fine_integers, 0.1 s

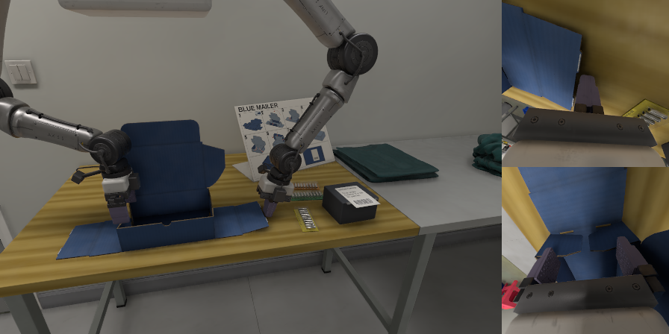R 76 -112 83, 0 1 -100, -100 0 0, 94. L 70 288 16, 0 -27 -96, -2 96 -27, 0. Base. Camera 775 89 480, -90 19 -40, 21 98 -1
7585,-11199,8325,-22191,22173,60,9357,6968,28780,1646,314,-31105,4329,0,0,0,0

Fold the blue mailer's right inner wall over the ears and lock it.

7531,-11368,7275,-22222,22228,44,9400,7015,27590,1584,297,-30751,6661,28,-4,3,-3
